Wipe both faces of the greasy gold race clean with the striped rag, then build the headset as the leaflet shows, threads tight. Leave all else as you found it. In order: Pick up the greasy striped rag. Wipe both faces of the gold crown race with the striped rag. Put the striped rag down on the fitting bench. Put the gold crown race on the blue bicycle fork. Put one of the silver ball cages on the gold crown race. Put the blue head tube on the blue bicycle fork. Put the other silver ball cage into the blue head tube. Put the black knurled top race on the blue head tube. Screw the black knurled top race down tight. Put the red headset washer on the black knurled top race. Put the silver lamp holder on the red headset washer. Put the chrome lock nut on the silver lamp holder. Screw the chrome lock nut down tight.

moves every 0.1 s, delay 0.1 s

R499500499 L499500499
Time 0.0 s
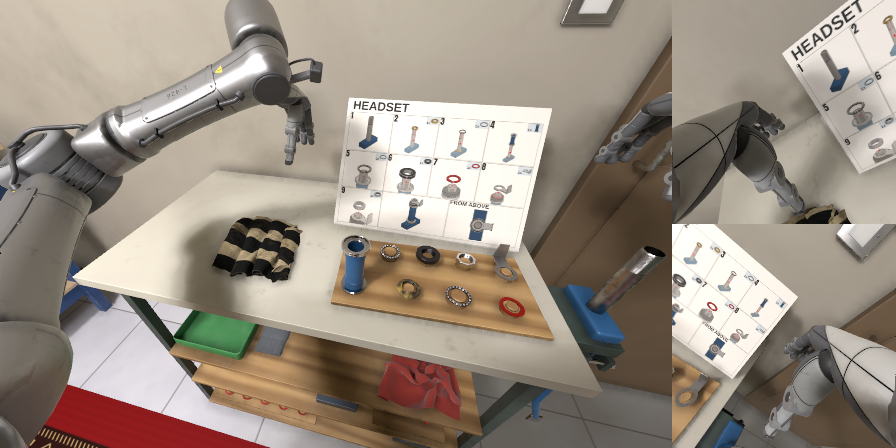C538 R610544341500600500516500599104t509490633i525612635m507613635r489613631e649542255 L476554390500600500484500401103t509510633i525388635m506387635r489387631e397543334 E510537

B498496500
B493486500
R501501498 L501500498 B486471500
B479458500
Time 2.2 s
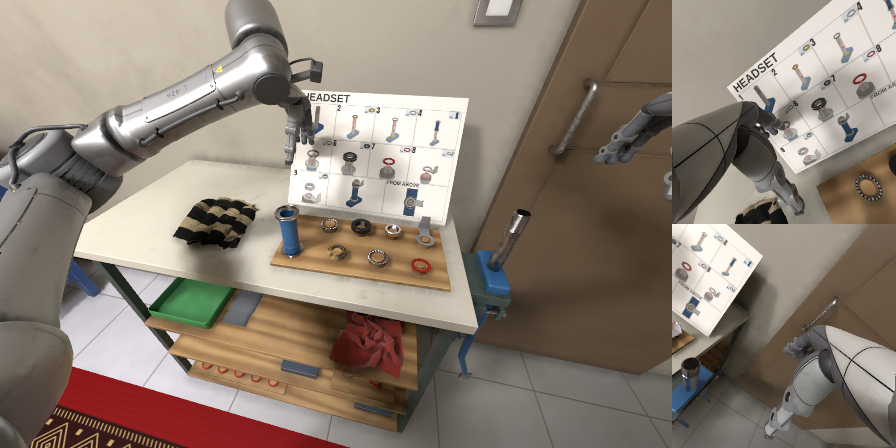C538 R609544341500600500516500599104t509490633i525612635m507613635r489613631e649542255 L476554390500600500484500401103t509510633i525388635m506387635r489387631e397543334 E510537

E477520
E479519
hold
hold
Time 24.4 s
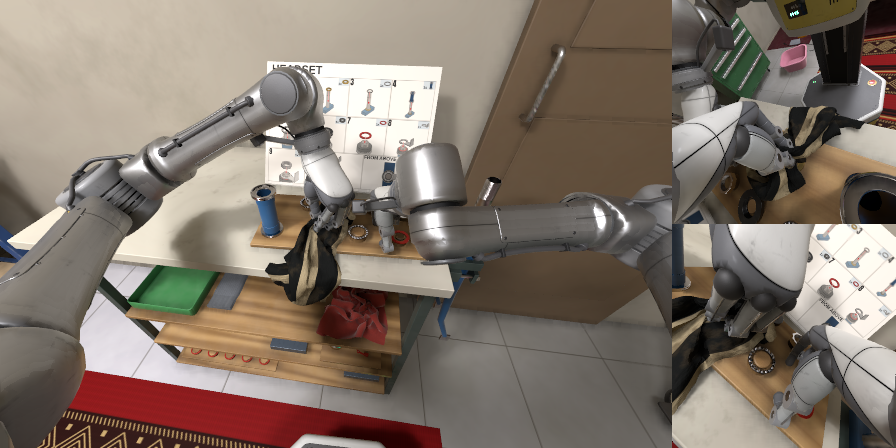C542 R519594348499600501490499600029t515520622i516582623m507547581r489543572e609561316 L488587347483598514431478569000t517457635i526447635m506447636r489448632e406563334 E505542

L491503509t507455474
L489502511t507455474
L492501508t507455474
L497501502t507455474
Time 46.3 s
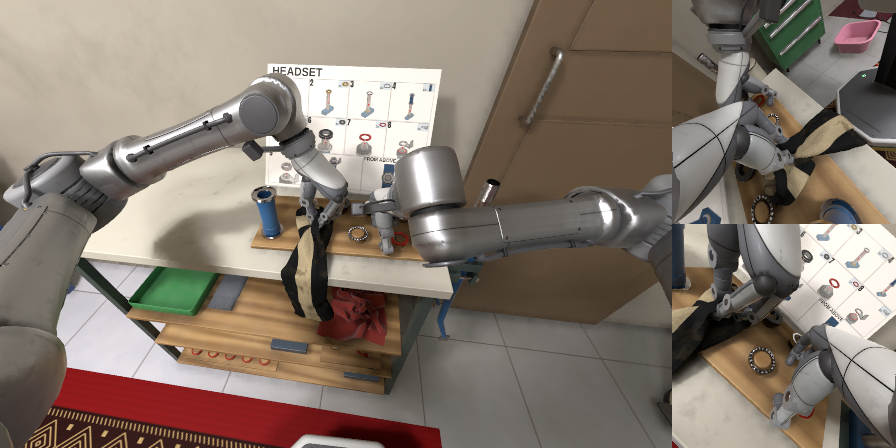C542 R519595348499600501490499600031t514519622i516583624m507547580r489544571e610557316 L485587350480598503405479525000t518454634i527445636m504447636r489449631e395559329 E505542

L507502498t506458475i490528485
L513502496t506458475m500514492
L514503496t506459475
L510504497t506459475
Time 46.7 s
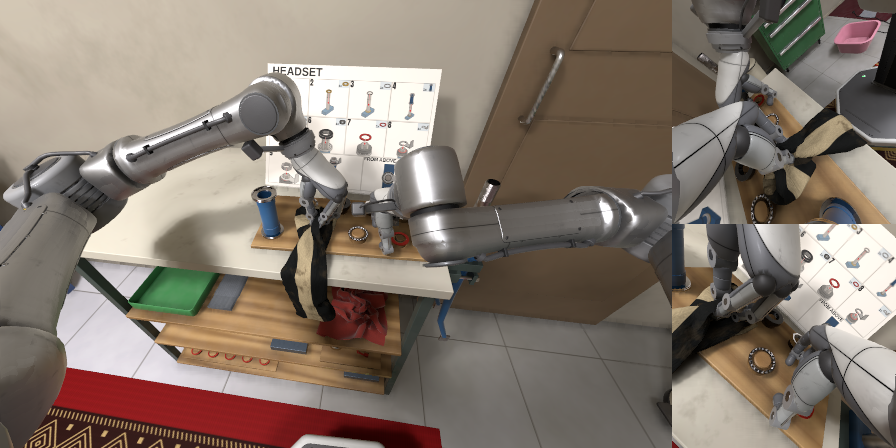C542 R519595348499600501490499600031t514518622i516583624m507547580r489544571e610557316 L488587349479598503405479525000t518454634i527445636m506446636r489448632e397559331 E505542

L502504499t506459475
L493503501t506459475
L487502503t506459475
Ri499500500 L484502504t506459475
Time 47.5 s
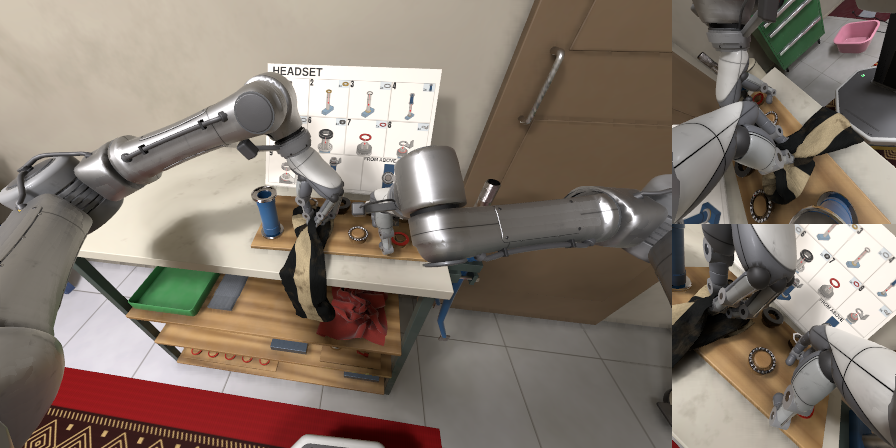C542 R519596347500600501490499600031t514519622i516583623m507547580r489544571e610557316 L485587350480598503405479525000t518454634i527445636m507446636r489448632e395559329 E505542

L514503496t504469484i492521490m498512494
Ri500499501 L510504497t503477490i494517493m499509496
L501504499t503476489i493518492m500509495
L492503501t503471486i493520491m500511494
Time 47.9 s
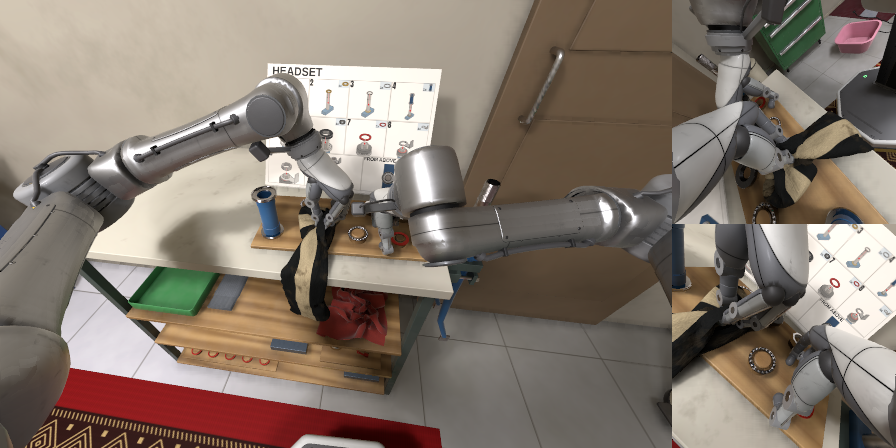C542 R519596347500600500490499600031t514518622i516583623m507547580r489544571e610557316 L489588349479598504405479525000t518454634i527445636m506446636r489448632e398559331 E505542

L486502503t504467483i492523489m499512493
L485501504t505464480i490523488m499513492
L489501503t505460477i490526487m500514492
L497501501t506459475i490528485m502514492
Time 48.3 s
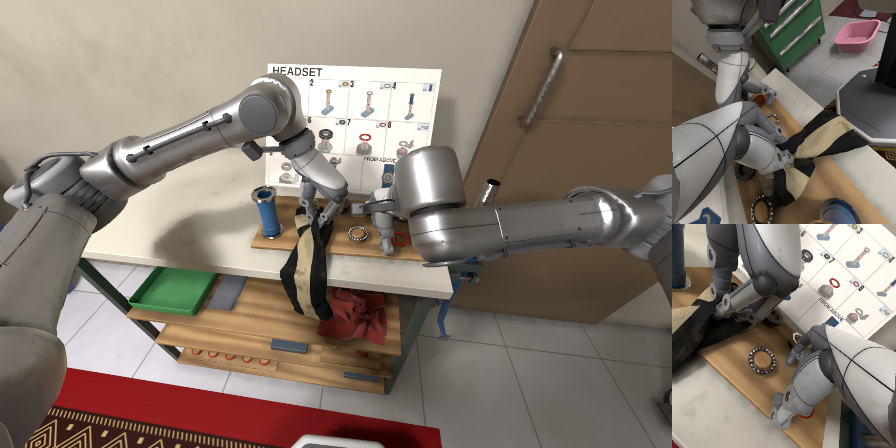C542 R519596348499600501490499600031t514518622i516583623m507547580r489544571e610557316 L486587350480598504405479525000t518453634i527444636m504447636r489449631e395559329 E505542

Ri499499501 L506502498t506459475
L513502496t505462478i490526487m500514492
L514503496t504470485i492522490m501511494
Rt500502501 L510504497t503472487i492520491m502510495
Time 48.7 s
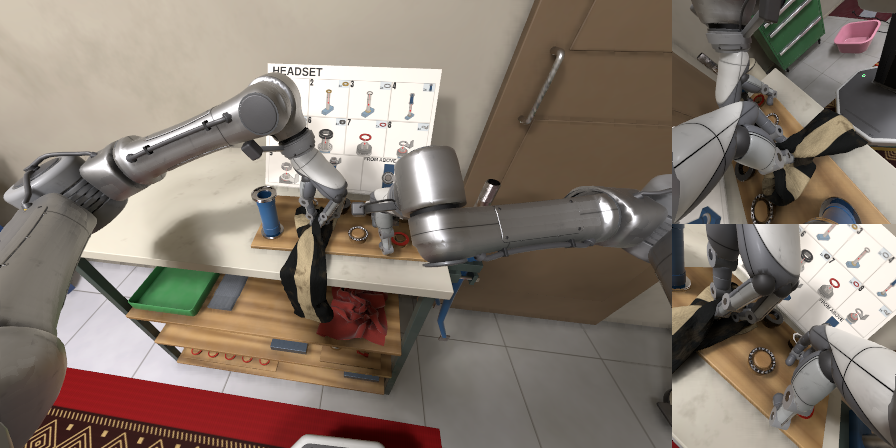C542 R519595348500600501490499600031t514518622i516583624m507547580r489544571e610557316 L488588349479598503405479525000t518453634i528445636m504447636r489449632e397559330 E505542

L502504499t503474488i493519492
L493503501t503472487i492520491
L487503503t504468483i491522489m498512493
Ri500500501 L484502504t505464480i491525488m498513493
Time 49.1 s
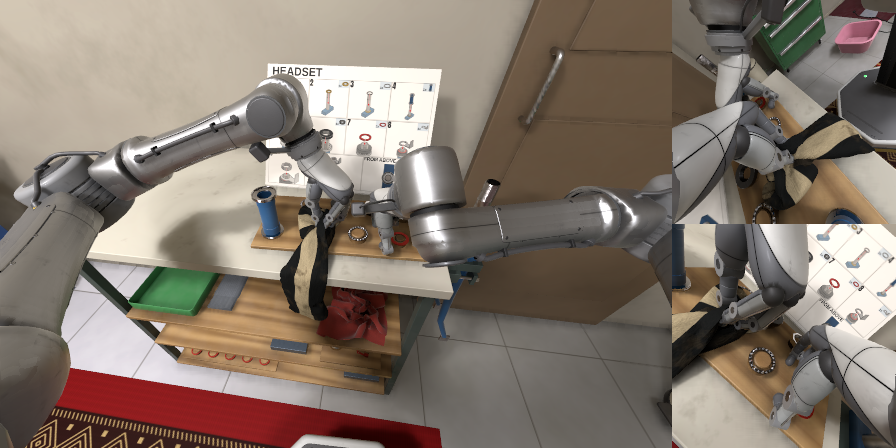C542 R518596348499600501490499600031t514518622i516583624m507547580r489544571e610557316 L488588349480598504405479525000t518453634i528445636m508446636r489448632e396559330 E505542

L489501503t505460477i490526487m498515492
L497501501t506459475i489528485m501515491
L506501498t506459475
L513503496t506459475
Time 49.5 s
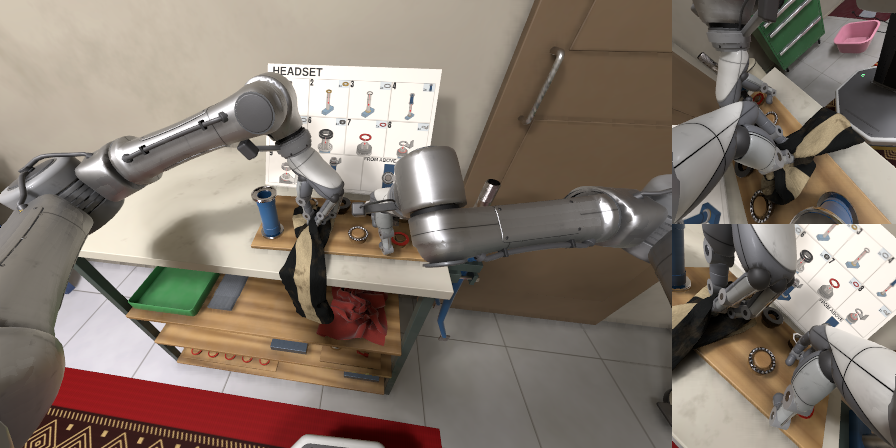C542 R519595348499600501490499600031t514518622i516583624m507547580r489544571e610557316 L485587350480598503405479525000t518453634i527444636m506446636r489448632e394559329 E505542

L514503496t504466482i491524489m499513493
L510504497t503473487i493520491m499510494
Rt500502501 L502504499t503470485i492521490m499511494
L492503501t504466482i492524489m499512493
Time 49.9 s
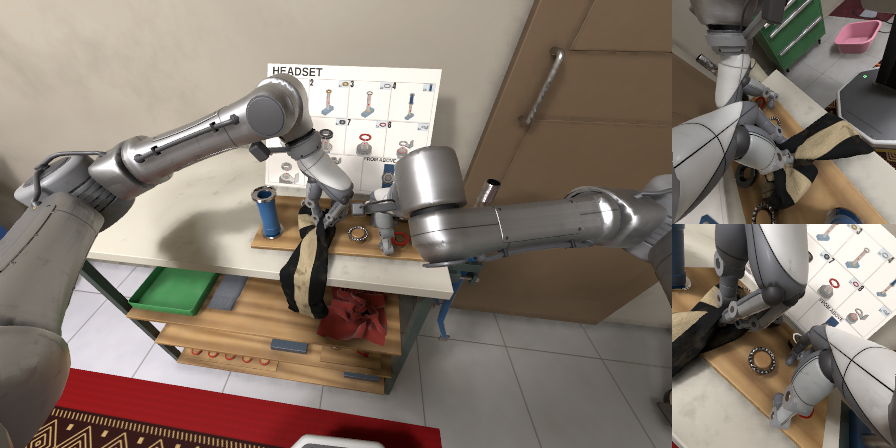C542 R519595348499600501490499600031t514519622i516583624m507547580r489544571e610557316 L489588349479598503405479525000t518453634i527444636m505446636r489448632e398559331 E505542

L486502504t505463478i491527486m500514492
L484502505t506460476i490530485m502514492
L489501504t506460475
Ri499498501 L495501503t505461476
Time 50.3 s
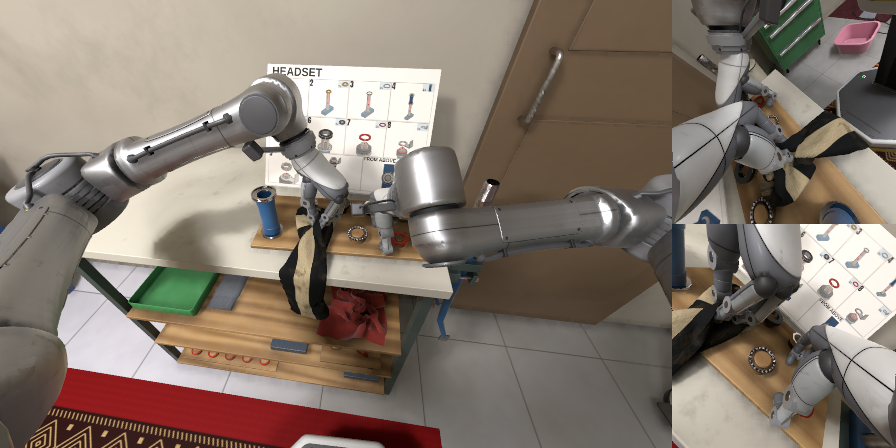C542 R518595348499600501490499600030t515520622i516584624m507547580r489544571e610557316 L486587350480598503405480525000t518451633i528442637m506446636r489449632e395559330 E505542

L504502500t505461476
L513503496t504467482i491526488m501512493
L514503496t504468482
L510504497t505464479i490528486m501513492
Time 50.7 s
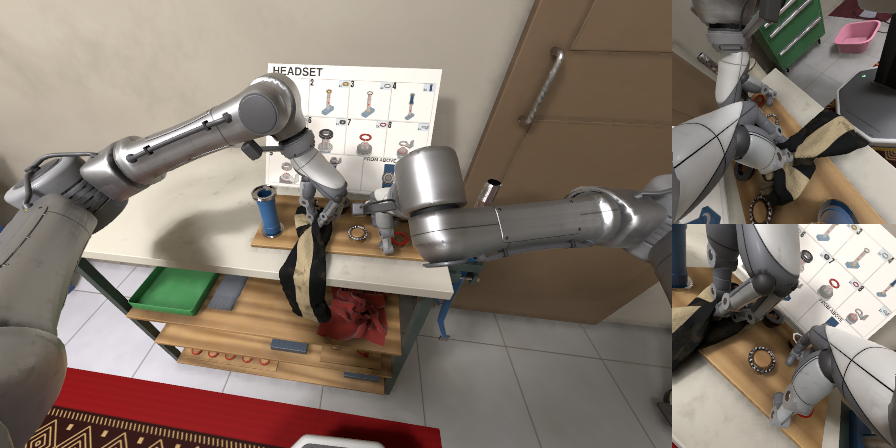C542 R519595348499600501490499600030t515519622i516583624m507547580r489544571e610557316 L488588349479598503405479525000t518452633i528443637m504446636r489448632e397559331 E505542

L502504499t505461476i490530485m501515492
L493503501t505461476
L487502503t505461476
Rt500500501i500499501 L484502504t505461476
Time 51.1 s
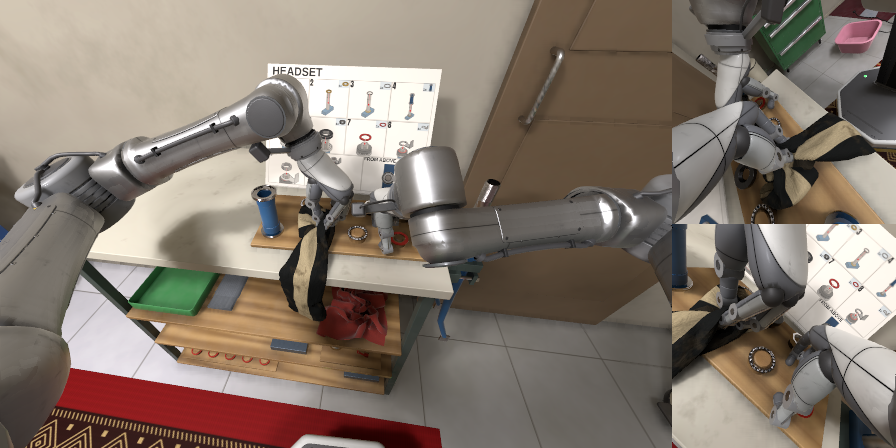C542 R519595348499600501490499600029t515520622i516583624m507547580r489544571e610557316 L488588349480598504405479525000t518452633i528443637m506446636r489448632e397559330 E505542

L489501503t505461476
L496501502t505461476
Ri500498501 L505502501t505461476
Rt500498501 L512503499t505461476
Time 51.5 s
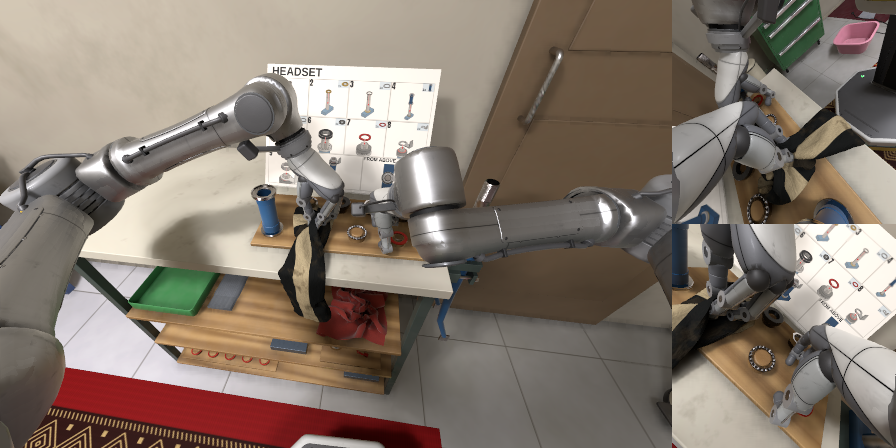C542 R519595348499600501490499600029t515521622i516584624m507547580r489544571e610557316 L485588350480598503405480525000t518451633i528442637m506446636r489448632e394559329 E505542

L514503498t505461476
L510503497t505461476
L502504499t505461476
Rt500498501 L493504501t505461476
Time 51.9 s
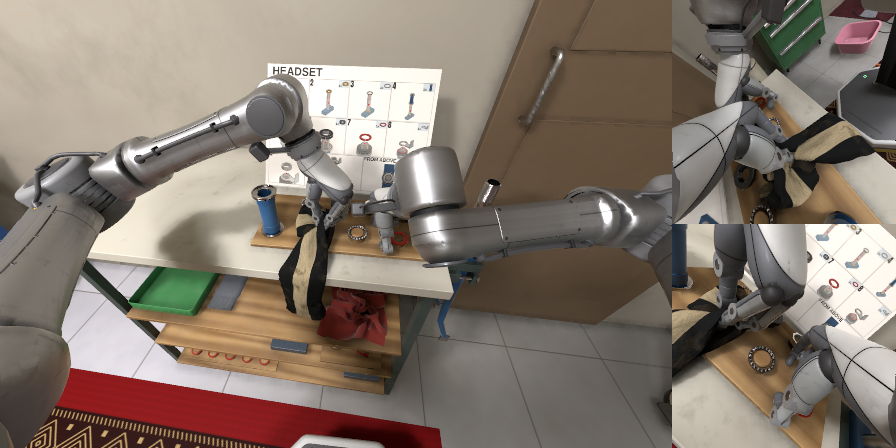C542 R519595348499600501490499600029t515520622i516583624m507547580r489544571e610557316 L489588349479598504405479525000t518451633i527443637m506446636r489448632e398559331 E505542

L490503502t505461476
Lt505461476
Lt505461476
Rt499497501 Lt505461476
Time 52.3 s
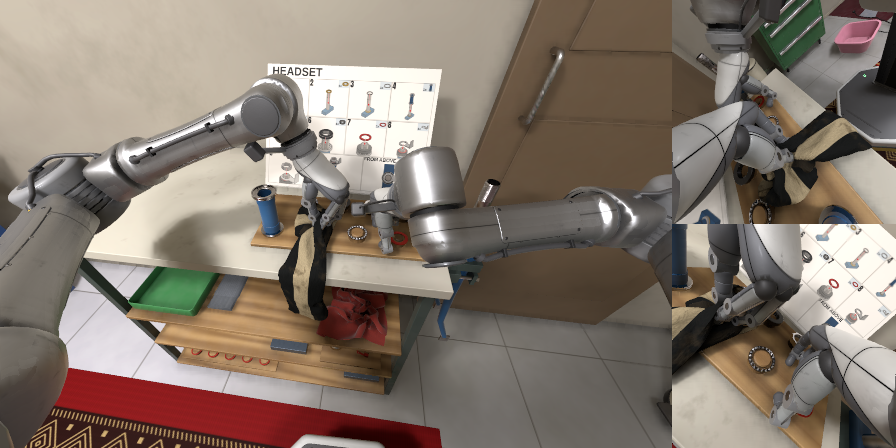C542 R519595348499600501490499600029t515520622i516583624m507547580r489544571e610557316 L487588350480598504405479525000t518451633i527443637m506446636r489448632e396559330 E505542

Lt505461476
Lt505461476
Lt505461476
Ri500500501 Lt505461476
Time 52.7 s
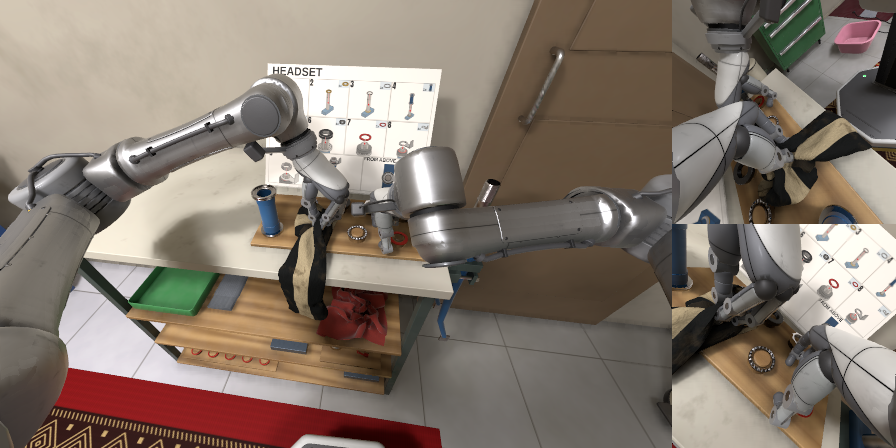C542 R519595348499600501491499600029t515520622i516583624m507547580r489544571e610557316 L487588350480598503405479525000t518451633i527443637m506446636r489448632e396559330 E505542

Lt505461476
Lt505461476
Rt499496501 Lt505461476
L499499499t505461476
L499489496t505461476
L499474492t505462477i490529485m500515492
L499458486t504469483i491525488m500512493
Ri500501501 L499447482t502477489i493521491m500510495
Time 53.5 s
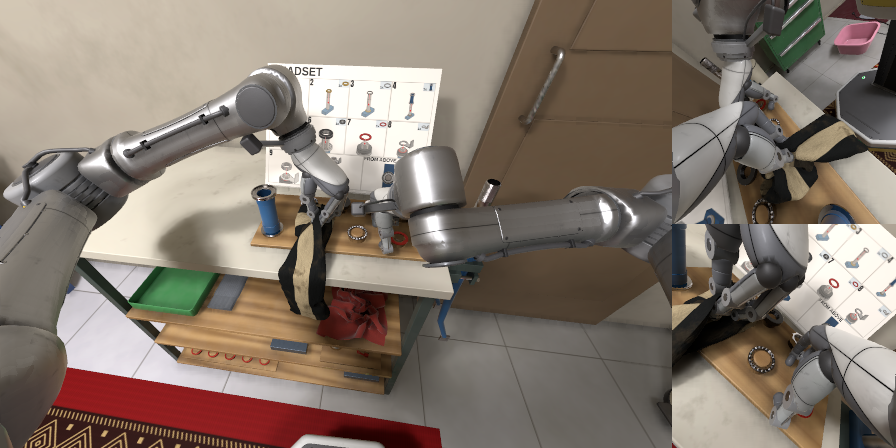C542 R519595348499600501491499600029t515519622i516582624m507547580r489544571e610557315 L487583348480598504405479525000t518451633i528443637m505446636r489448632e396556330 E505542

L499439478t502481492i493519493m501509496
L497436477t502477489i492521491m499511495
L494434478500499499500t503472486i493524489m500512494
Rt499496502 L487435484499497498500t504467482i493527487m499513492
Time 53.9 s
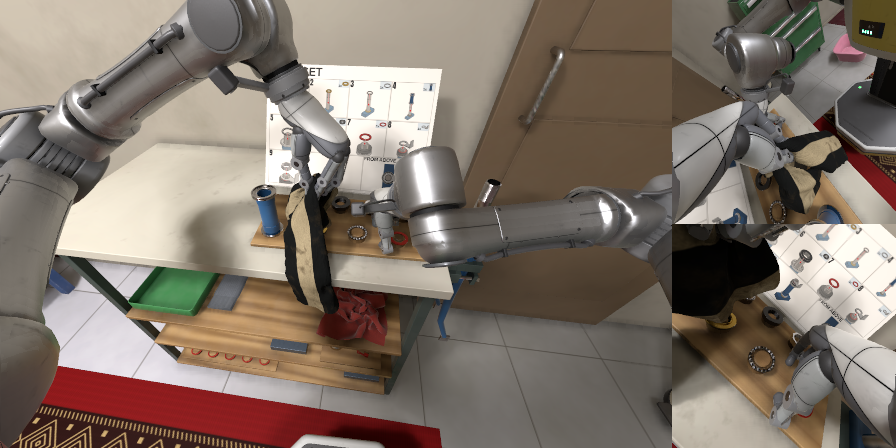C542 R519596348499600501491499600029t515519622i516583624m507547580r489544571e610557315 L486559340480598504405479525000t518452634i526442637m507445637r489448632e397542330 E505542

L475439495499493495500t505464479i490527487m499515492
Ri500501501 L462446508499489492500t505460476i489529485m498516491
L451457521499486490500t505461476
Rt499495502 L446470529499483490500t505460476e462496472
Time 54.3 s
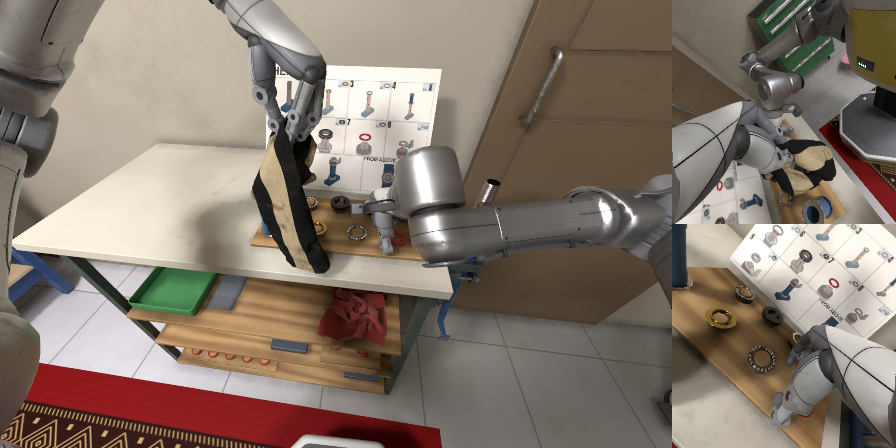C542 R519595348499600501491499600029t515520622i516583624m507547580r489544571e610557316 L477534338486599503402486516000t518452634i527443637m504446636r489448632e390529324 E505542

L444484536500479492500t505460476e462502471
R501504498 L444498539500476494500t505461476e465505471
R501494498 L446512541500473497500t505461476
R497482499t499495501 L450525540501472499500t505461476
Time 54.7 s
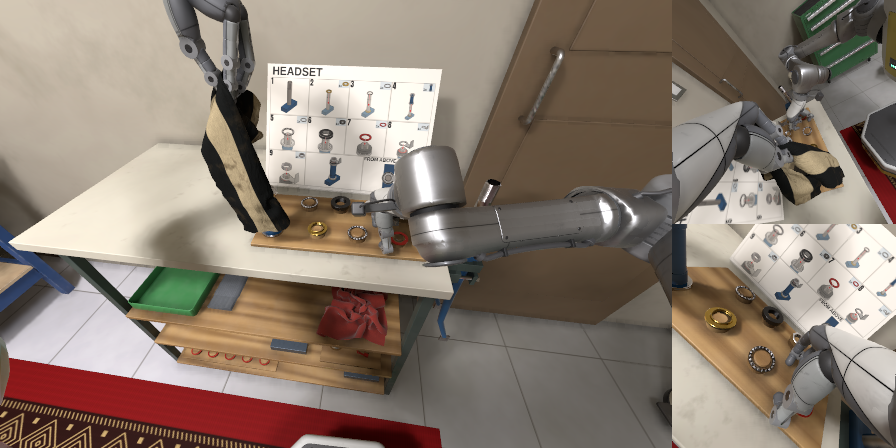C542 R519595347500600500490500600030t514519623i516583624m507547580r489544571e610556315 L452526353500600499401500484000t518452634i528443636m504446636r489448632e372531309 E505542

R487469500t500499500 L456535536501474501500t505461476i489529485
R473468501t501502499 L463544530501478501500t505461476
R457477503t501503498i500499499 L472553523501483501500t505461476
R447487504 L479558515501488501500t505461476
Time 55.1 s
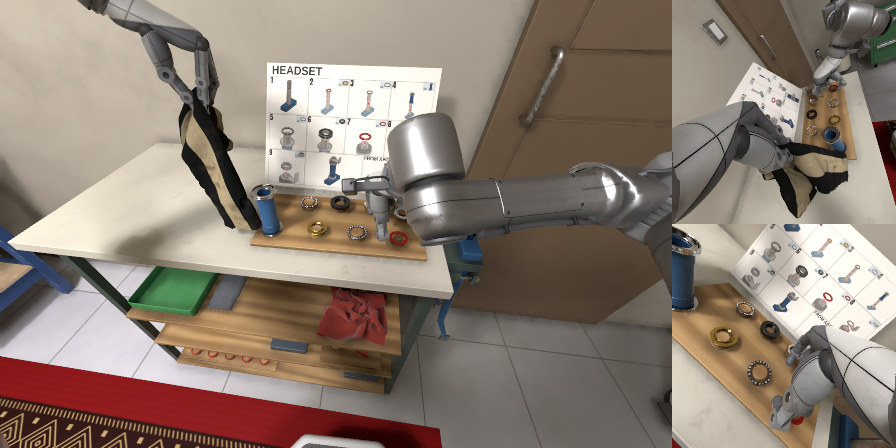C542 R511584348500600500490500600033t514517623i516584625m507547580r489544571e600548322 L435540367500600499413500451000t518452634i528443636m504446636r489448632e363537299 E505542

R447492504t500501499e446487522 L482558509501492501500t505461476
R454494502 L481554505501495500500t505461476
R466496501 L476547504501497500500t505461476e487512481
R479497501 L472541503t505461476e488509481
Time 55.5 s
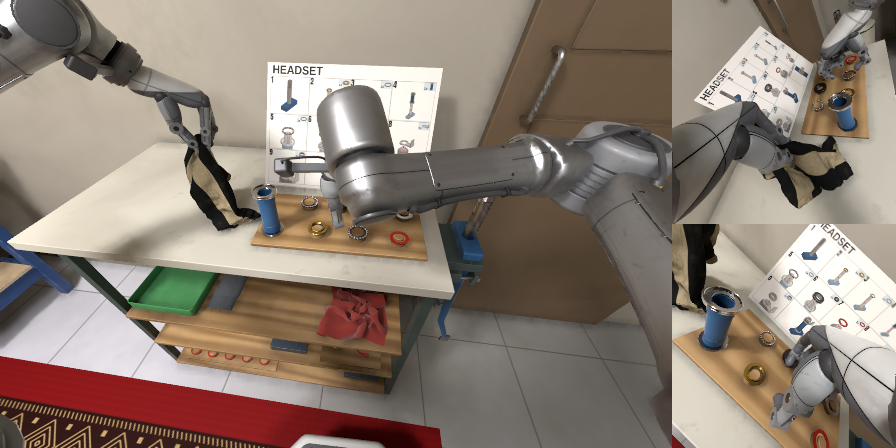C542 R491580349501600500490500600031t514518622i516583624m507547580r489544571e581544329 L426563371500600500418500443000t518452634i528443636m504446636r489448632e356544291 E505542

R491499500 L468535503t505464479i490527487m501513492e490507483
L467533503t505461476i489529485m501515491e491505483
L466531503t505461476
L465530503t505461476
